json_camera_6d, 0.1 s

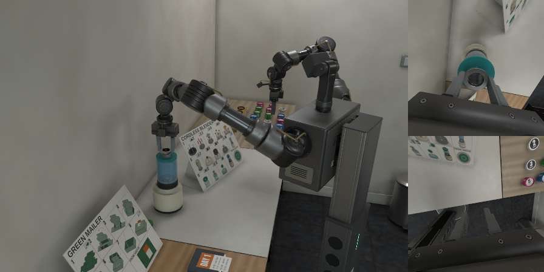R 370 -135 2140, 0 91 42, 22 -41 89, 36. L -167 56 1773, 0 91 42, 96 11 -24, 50. Base. Camera 1092, 0 -91 -42
{"right": {"position": [0.370, -0.135, 2.140], "rotation": [-0.976, -0.094, 0.198, 0.219, -0.408, 0.886], "gripper": 0.036}, "left": {"position": [-0.167, 0.056, 1.773], "rotation": [0.263, -0.403, 0.877, 0.965, 0.109, -0.239], "gripper": 0.050}, "base": [0.000, 0.000, 0.000]}

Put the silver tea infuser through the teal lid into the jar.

{"right": {"position": [0.370, -0.135, 2.140], "rotation": [-0.976, -0.094, 0.198, 0.219, -0.408, 0.886], "gripper": 0.036}, "left": {"position": [-0.167, 0.071, 1.780], "rotation": [0.262, -0.404, 0.876, 0.965, 0.109, -0.239], "gripper": 0.049}, "base": [0.000, 0.000, 0.000]}
